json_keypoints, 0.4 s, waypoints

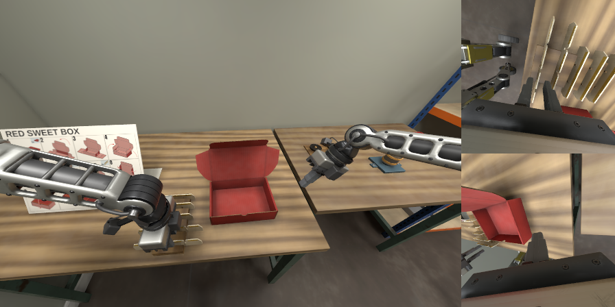R 415 -295 111, 1 47 -88, -2 -88 -47, 0. L 301 136 80, 0 0 -100, 100 -3 0, 22. Base. Head -6 42. Camera 123 -9 535, 74 -8 -67, -11 -99 0
{"right": {"points": [413.9, -350.8, 217.0, 415.0, -285.8, 115.7, 414.6, -303.4, 106.3]}, "left": {"points": [301.2, 135.9, 199.9, 322.0, 135.6, 79.9, 280.3, 136.9, 79.9]}, "base": [0.0, 0.0, 0.000], "head": [-0.113, 0.731]}

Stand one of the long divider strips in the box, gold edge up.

{"right": {"points": [414.2, -350.8, 216.9, 415.2, -285.8, 115.6, 414.9, -303.5, 106.2]}, "left": {"points": [302.7, 135.8, 162.1, 323.3, 135.5, 42.1, 281.6, 136.8, 42.2]}, "base": [-0.1, 0.0, 0.000], "head": [-0.112, 0.731]}
